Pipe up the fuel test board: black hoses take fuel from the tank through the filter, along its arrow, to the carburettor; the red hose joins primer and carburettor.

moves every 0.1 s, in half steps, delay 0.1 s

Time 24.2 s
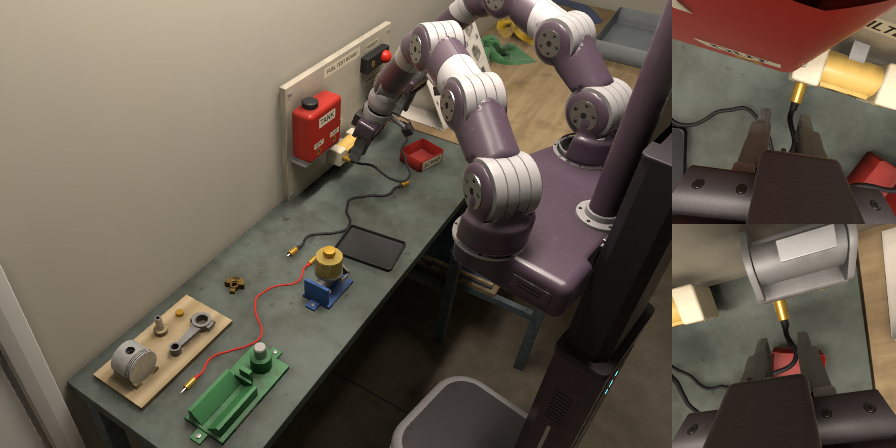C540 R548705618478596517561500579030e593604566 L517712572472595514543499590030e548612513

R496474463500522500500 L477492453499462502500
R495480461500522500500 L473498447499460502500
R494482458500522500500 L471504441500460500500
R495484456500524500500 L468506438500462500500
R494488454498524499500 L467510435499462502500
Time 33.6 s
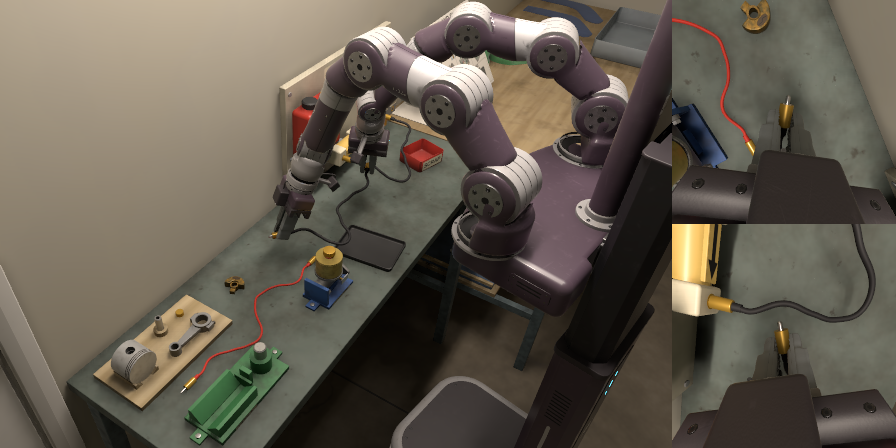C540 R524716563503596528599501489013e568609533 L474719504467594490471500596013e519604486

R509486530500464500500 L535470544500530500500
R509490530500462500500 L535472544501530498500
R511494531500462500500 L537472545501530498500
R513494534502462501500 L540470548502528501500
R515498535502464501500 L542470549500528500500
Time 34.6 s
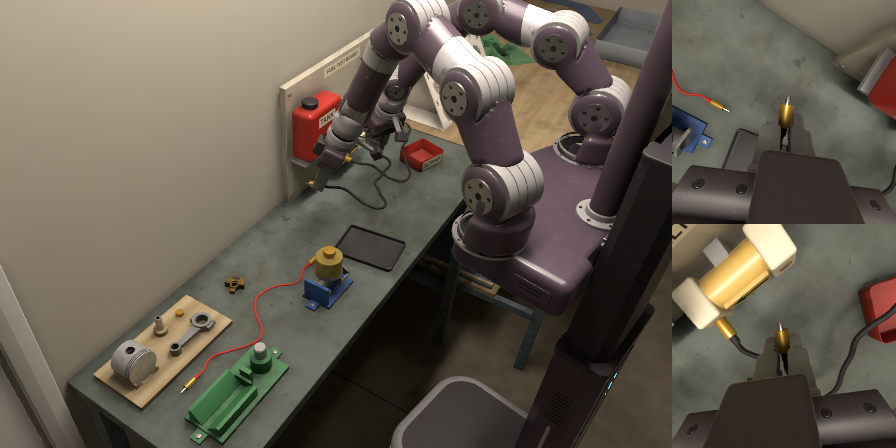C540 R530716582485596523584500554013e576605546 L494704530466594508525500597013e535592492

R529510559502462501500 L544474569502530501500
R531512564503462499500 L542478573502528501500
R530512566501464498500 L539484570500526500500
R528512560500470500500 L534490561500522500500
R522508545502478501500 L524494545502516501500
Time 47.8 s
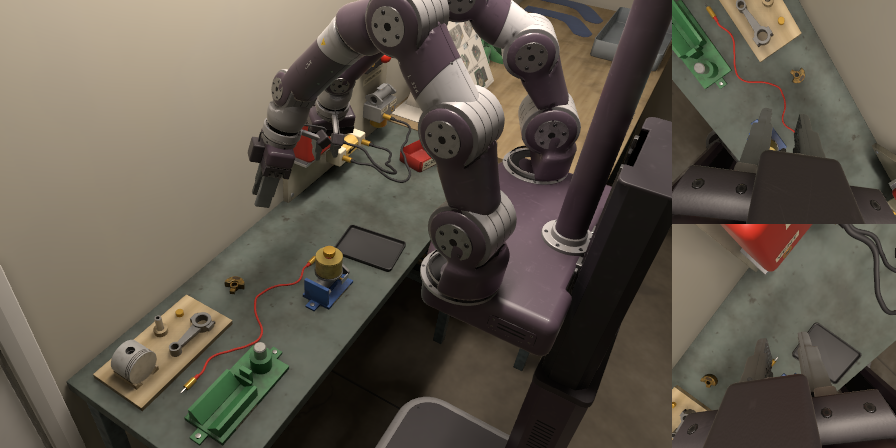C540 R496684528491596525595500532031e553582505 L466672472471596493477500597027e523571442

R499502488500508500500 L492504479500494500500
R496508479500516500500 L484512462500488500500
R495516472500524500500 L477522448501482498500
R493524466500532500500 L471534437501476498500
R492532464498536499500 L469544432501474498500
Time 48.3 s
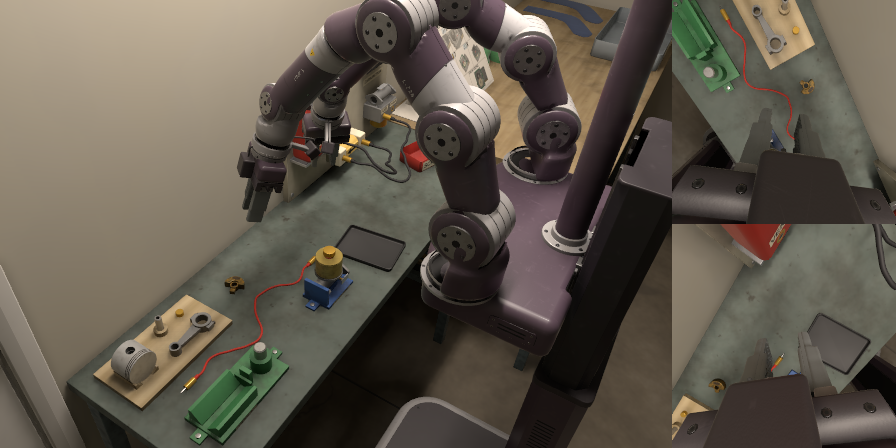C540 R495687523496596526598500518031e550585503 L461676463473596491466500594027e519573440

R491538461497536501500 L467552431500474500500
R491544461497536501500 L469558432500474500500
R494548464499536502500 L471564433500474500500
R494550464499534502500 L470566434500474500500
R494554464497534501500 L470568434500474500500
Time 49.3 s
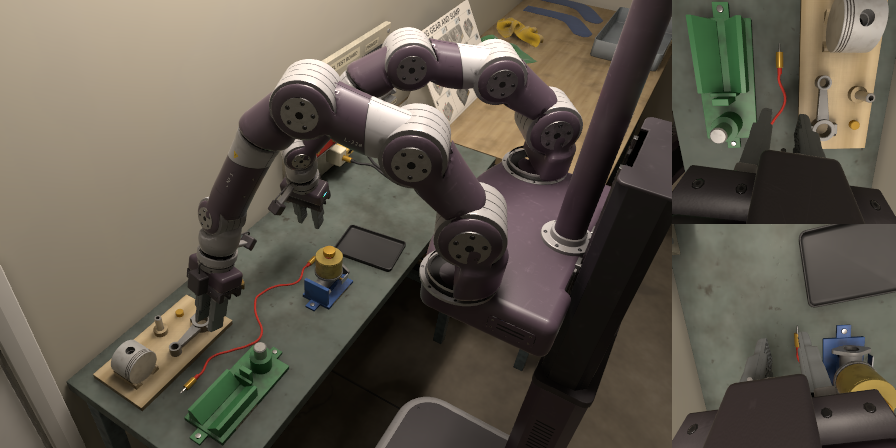C540 R489716504512597522588500452031e533609494 L442713427484597482426500567027e490596431

R493560471499526502500 L475568448500480500500
R495552476499522502500 L478558455499484502500
R498538484498516504500 L485540469501488503500
R500524489499508502500 L493522482
L497508492499498502500
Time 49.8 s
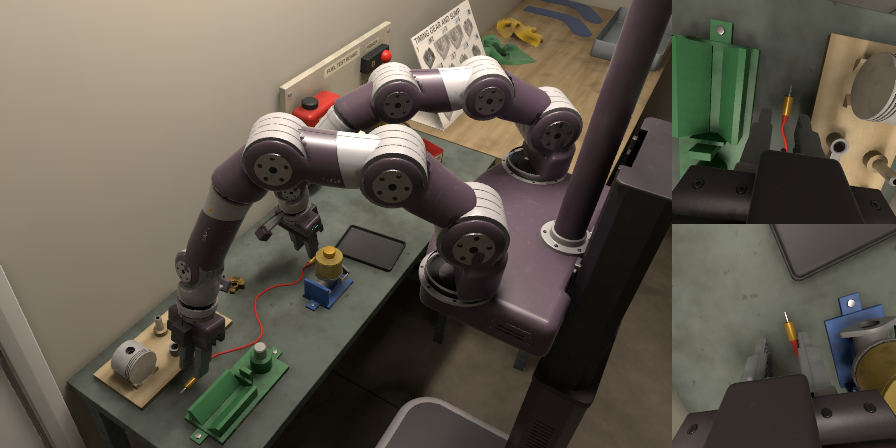C540 R487730497516597519576500435031e528624491 L436730415487597480416500555027e481613423

R503500499499500502500
R504498502
hold
hold
hold
R507510499500502500500 L501510503500498500500
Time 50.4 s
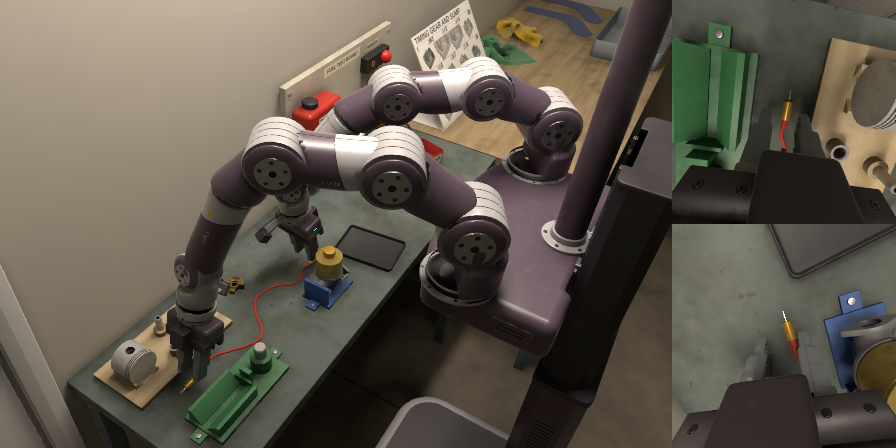C540 R487731497516597518576500435031e528625490 L436730414487597480416500554027e480614423

R512522497 L500522504
R512532497500502500500 L498528504
R507532499 L501530503
R504524500 L501522503
R502510501 L504512502
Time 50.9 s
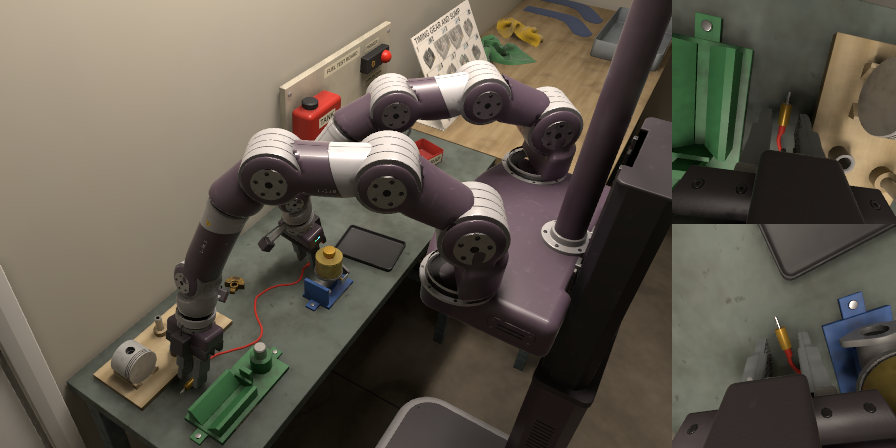C540 R489738496516597518575500433031e527630490 L435736415487597479416500554027e478620423

R504504502
hold
hold
R502504501500500500469 L504502502500500500473
hold
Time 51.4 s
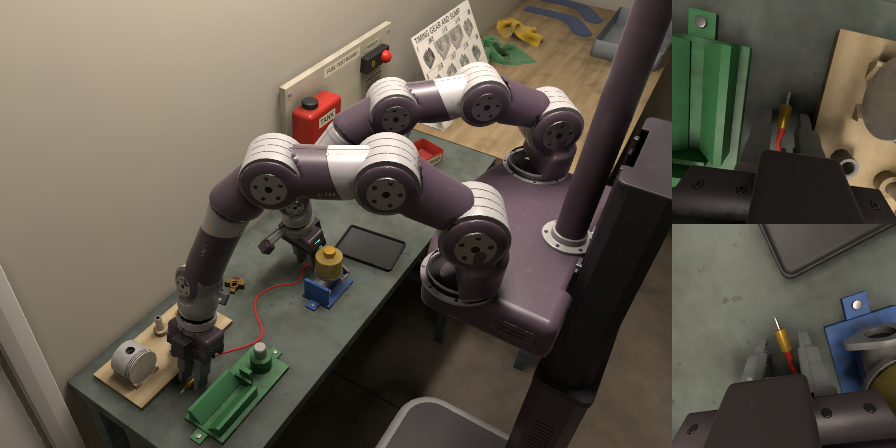C540 R489739496516597518575500433031e527631490 L435738415487597479416500554027e478622423

hold
hold
R502498505500498500500 L502496501
R505486509500494500500 L504484502500504500500
R506468516501488503500 L506462507500508500500
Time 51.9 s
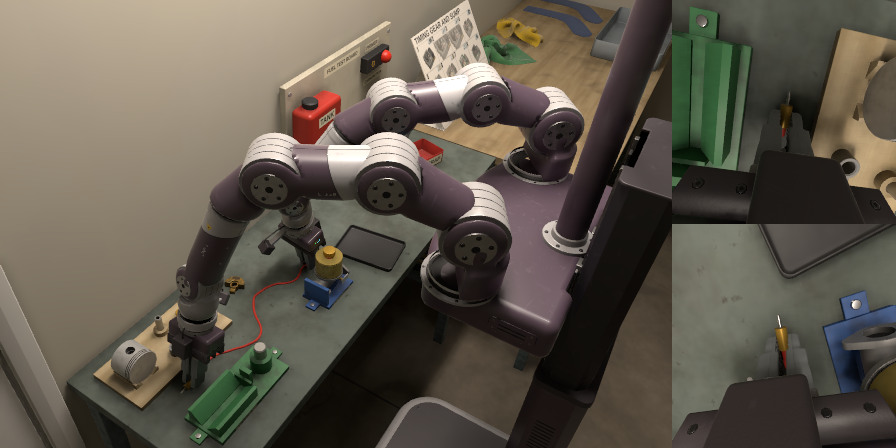C540 R489739496516597518575500434010e527631490 L435738415487597479416500554010e478622424

R508450521501480503500 L510438511502512501500
R511438525502472501500 L516422518502516501500
R510432526502466501500 L519412526500520500500
R508434526502464501500 L520410533500522500500
R505438524502464501500 L523410536500522500500
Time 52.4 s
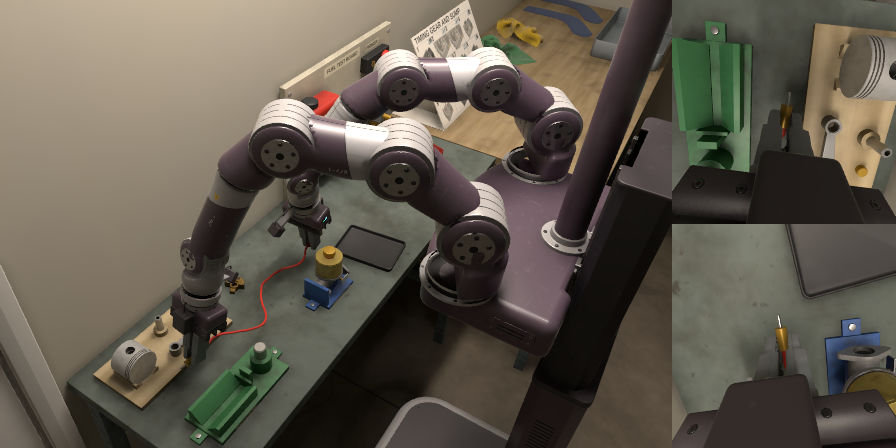C540 R490726501510597521587502451010e531617492 L437721419483597482423499564010e484606425

R506442522503464499500 L526414540500522500500
R506444520500462500500 L528416545502522501500
R505446518500462500500 L530416546502522501500
R505448518502464501500 L530418546500522500500
R504450515501464503500 L528420550501522498500
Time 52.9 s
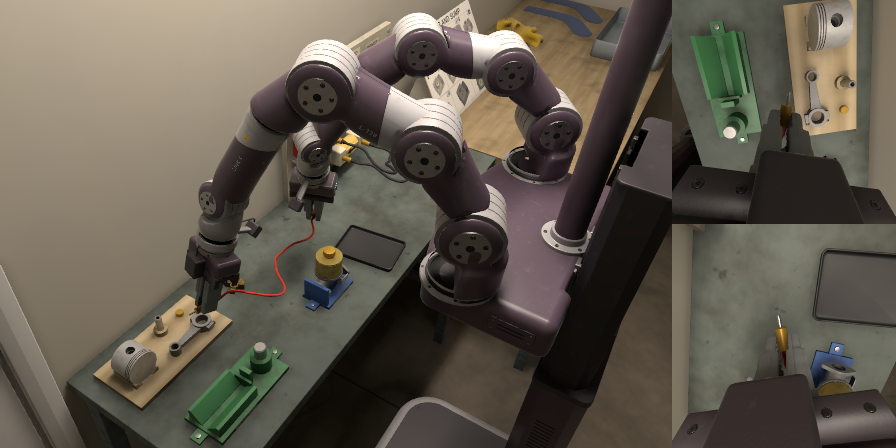C540 R491709508500597524599503489010e539599495 L445696431478597487440497580010e501583429

R504452515499464502500 L530422552503522499500
R504456515500464500500 L531424553502522501500
R507458514502464501500 L533426554502522501500
R505458513501464503500 L533428554503522499500
R505460513499464502500 L533432554503522499500
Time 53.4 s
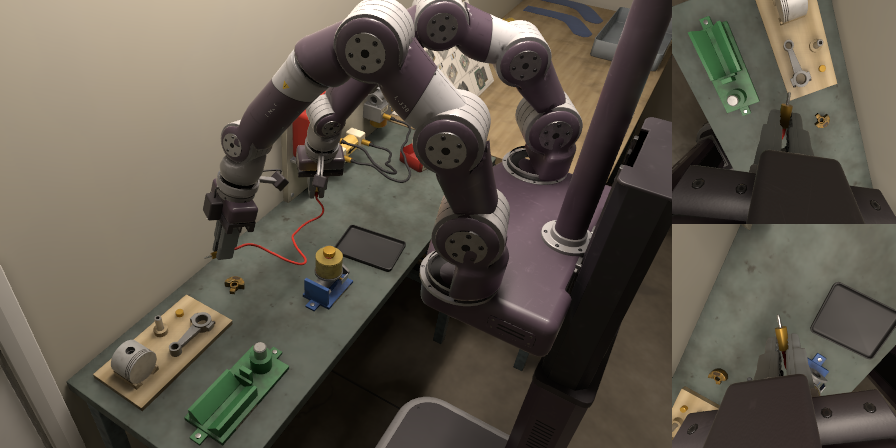C540 R492698511491597523598504520010e545591497 L452678444476597492456496590010e514574431

R507462514499464502500 L532436556501522498500
R507466514500464500500 L533438558501522498500
R507470514500462500500 L535442559503522499500
R509472515499462502500 L535448559502522501500
R509474515499466502500 L532456556502522501500
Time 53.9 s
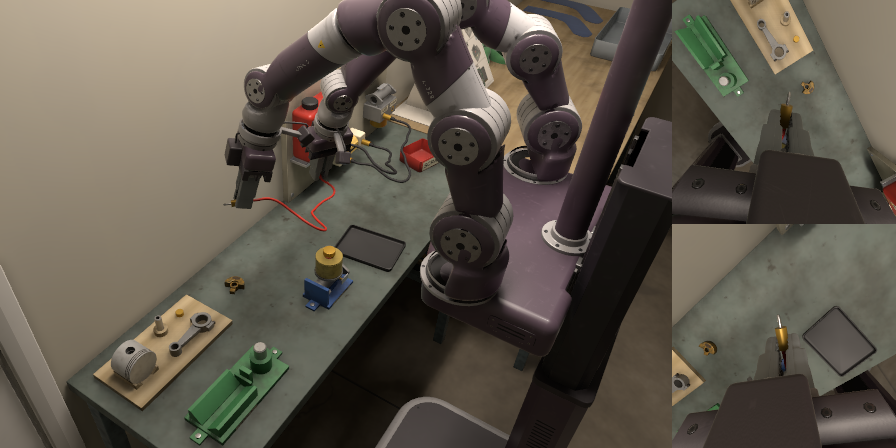C540 R493688515483597518585505553010e552583501 L460661458475597499475495597010e526567431

R511482514500470500500 L530466550503520499500
R509488510500476500500 L524478539503516499500
R506494507500484500500 L515488526501510498500
R503496503500492500500 L509494515
L505496504502502501500
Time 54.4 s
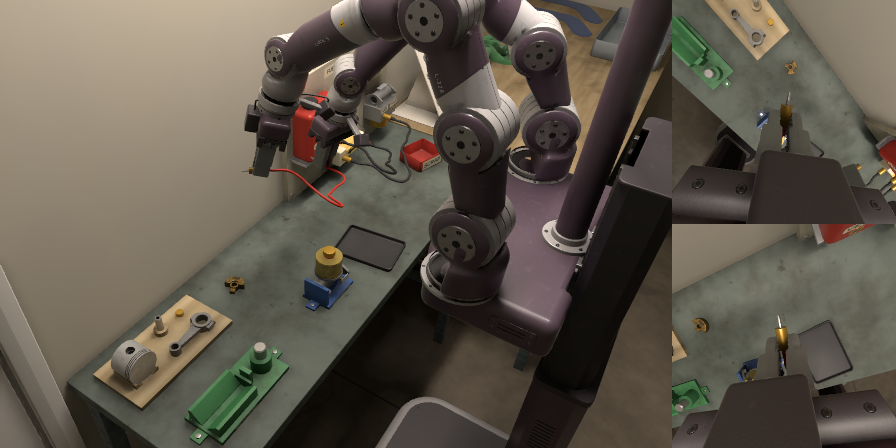C540 R494684518478597512569507572010e557579504 L467653470475597504491494599010e532565432

hold
L503498499500500500500
hold
hold
hold
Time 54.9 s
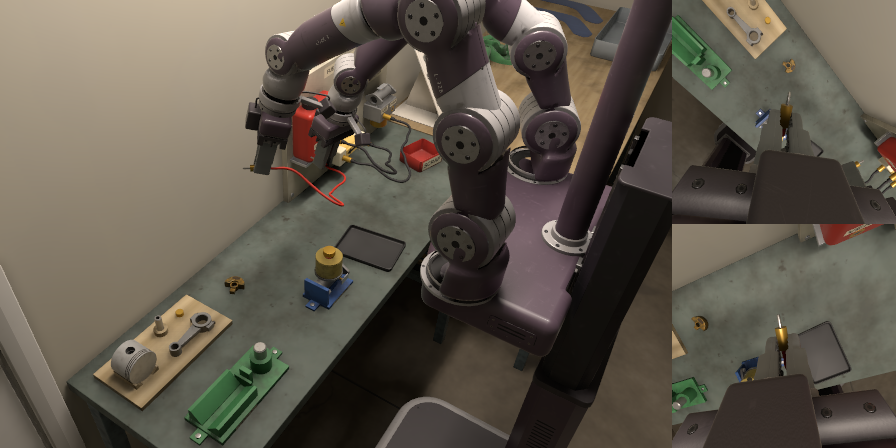C540 R494684518478597512568506573010e557579504 L467653471475597504492493599010e532565432

B500498499
B501490494
B501479487
R508500508499498502500 B502468481
B502458476
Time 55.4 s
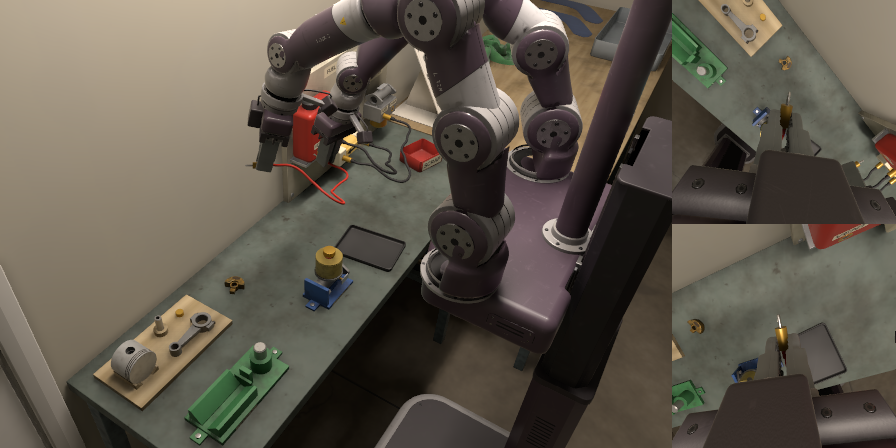C540 R499684525479597513570506571010e563579512 L470653478476597505494493600010e535565441

B502449471
B502443466
B503438463
B503435461
B502434461
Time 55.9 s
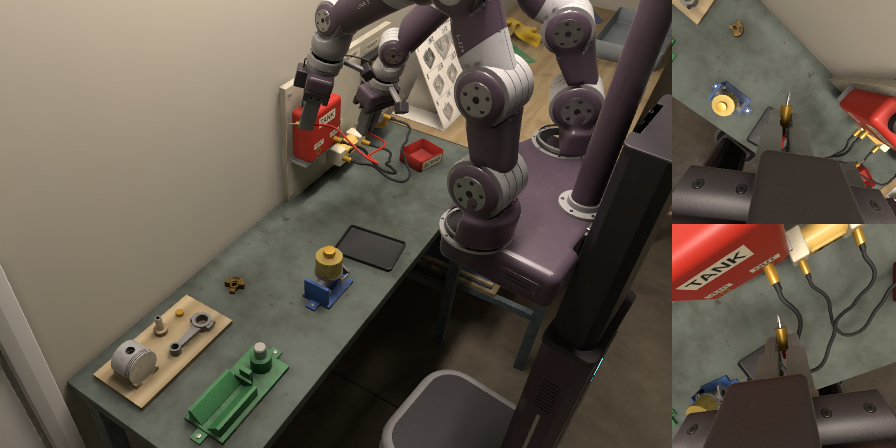C540 R522684558479597514577507564010e582579535 L489653514476597508505494600010e548565467

L504498500 B502435461
B502438463
R502496496 B502442466
B502449470
B502457474
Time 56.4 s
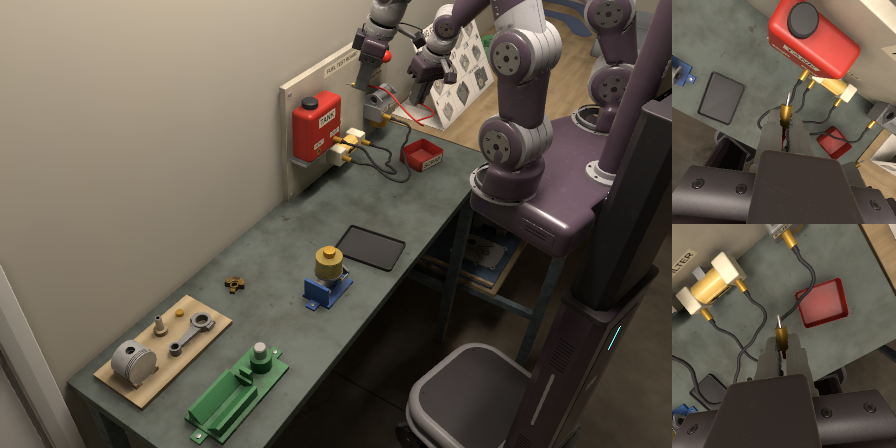C540 R558684596481597517585507552010e614579564 L519653557477597511519494598010e570565502

B502466479
B501476486
B501488493
hold
hold
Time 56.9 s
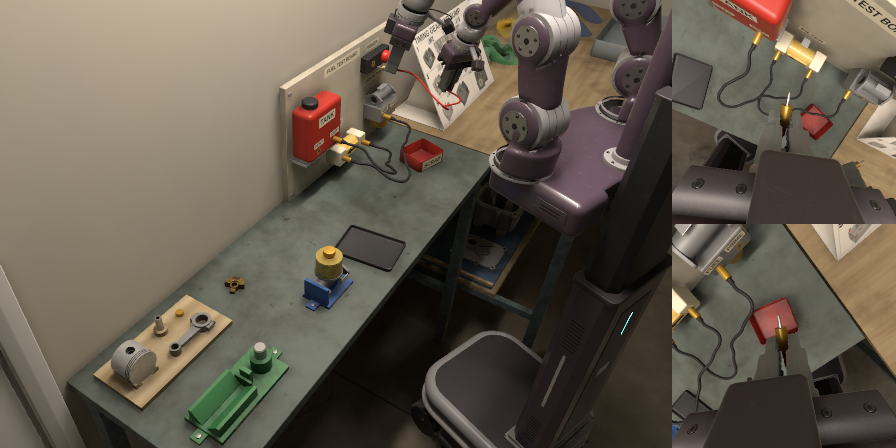C540 R577684612483597518588507546010e630579577 L535653577478597512526494596010e582565517

hold
hold
hold
hold
hold
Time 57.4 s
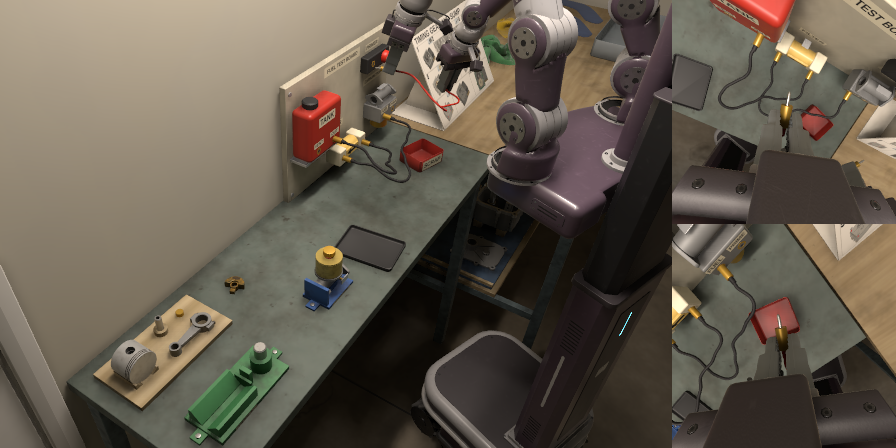C540 R576684611483597518588507546010e630579577 L534653576478597512526493596010e581565517

hold
R498502505500496500500 L501500507500502500500
R495506515500490500500 L504502521500506500500
R493518532500482500500 L508508543502510501500
R489532545499476502500 L509514559502516501500
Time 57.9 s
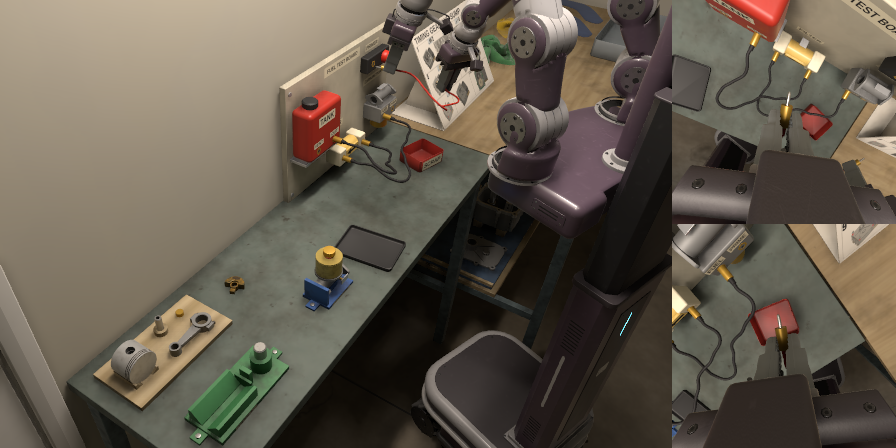C540 R575685614482597517586507551010e628581580 L534654579479597513529494596010e580566521

R487548555501470503500 L511524570503520499500
R482560560501466503500 L512534577503522499500
R480570561501464503500 L509542580503522499500
R478574560501466503500 L504548576503520499500
R478570556501472503500 L501550568503518499500
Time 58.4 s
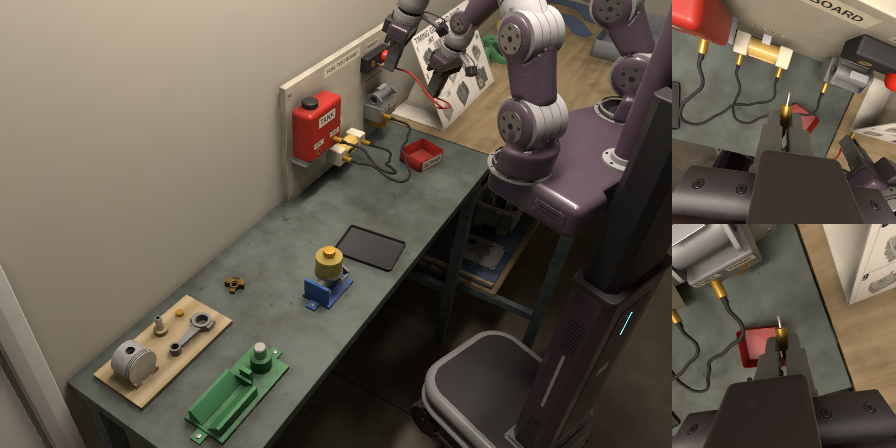C540 R570699628477597511569508572010e622593592 L536662597482597517544493589010e576573533

R478560545501478503500 L497546557504514502500
R485540530502486501500 L496532540504510502500
R490522518502492501500 L497520521
R496508505 L499508506
hold
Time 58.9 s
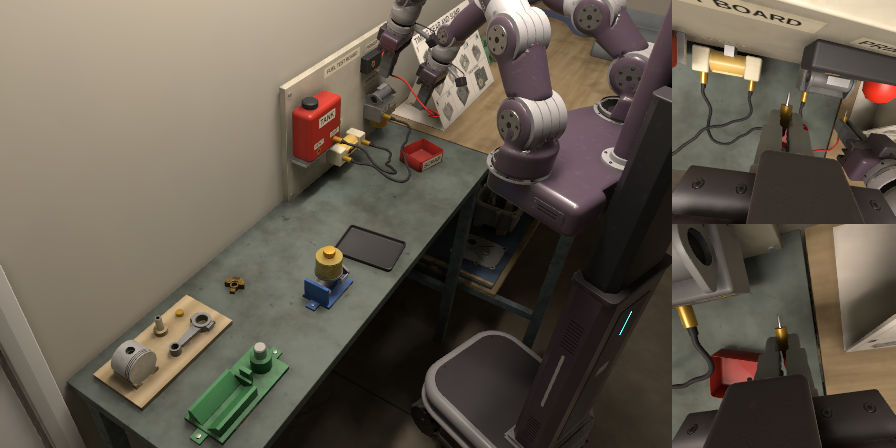C540 R565714639475597506555509583010e618610602 L536673611484597520554492584010e572582545

R501498498
L503498499
hold
hold
hold
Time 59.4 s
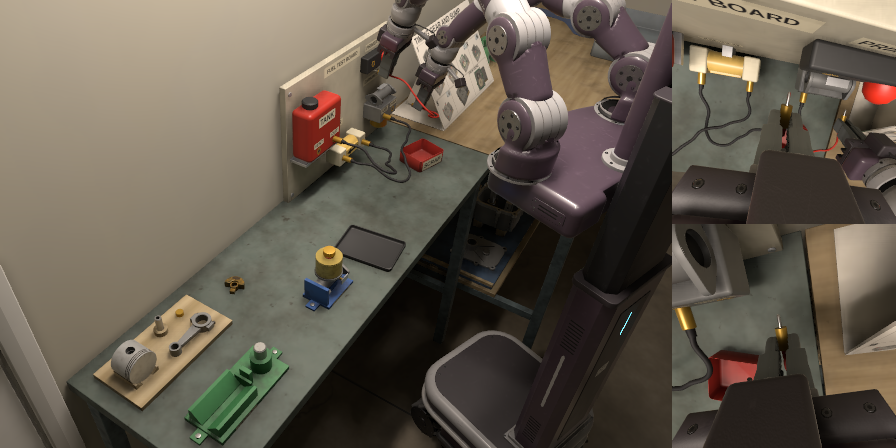C540 R565714639475597506555509583010e618610602 L536673611484597520554492584010e572582545

R493496490 L504496506
R483496479 L505496518
R472498470 L509496530
R463498464 L511498535
R468496468 L511498531
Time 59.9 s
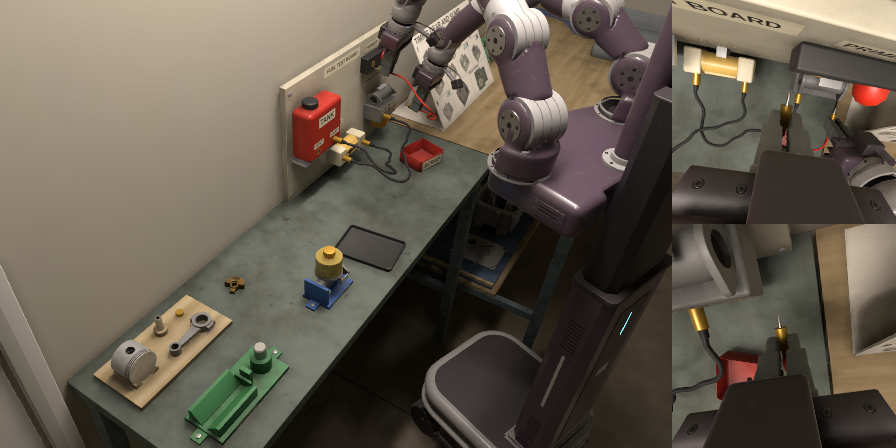C540 R561714636475597507555509583010e616610599 L537673615484597520554492584010e572584548

R476496476 L507498523
R482498490 L500498515
R487502501 L492502509
R487504505 L488504508
R487504505 L488504508
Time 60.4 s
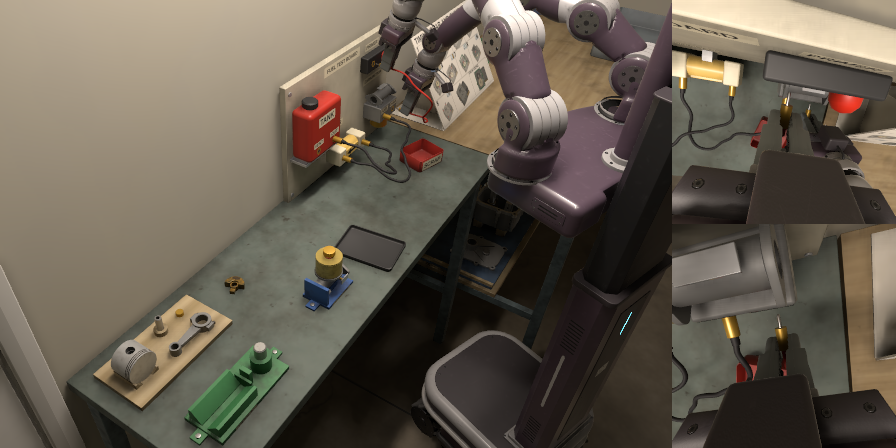C540 R554714631475597506555509583010e612612597 L537673622484597520554492584010e572588552

R489500506 L490502507
R491498505 L489496506
R493498506
hold
hold
